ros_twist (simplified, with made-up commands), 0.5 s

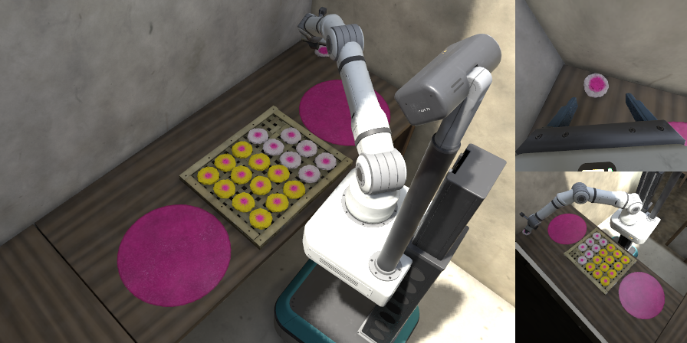R 614 -592 93, 7 -61 -79, -97 -23 9, 90. Base. Camera -155 822 1360, 36 -47 -80, -79 -62 1

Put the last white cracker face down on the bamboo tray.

twist: {linear: {x: 0.031, y: -0.091, z: -0.019}, angular: {x: -0.21, y: -0.19, z: 0.04}}
gripper: {position: 0.090}
cmd_vel: {linear: {x: 0.000, y: 0.000}, angular: {z: 0.000}}
